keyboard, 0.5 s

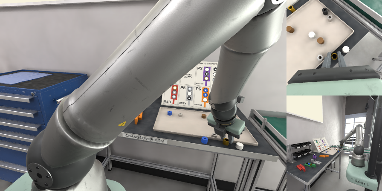R 334 356 495, 41 86 31, 60 0 -80, 21. Base. Camera 385, 0 35 94, 100 -1 0

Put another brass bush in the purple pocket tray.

> a16 r42 w14 x21
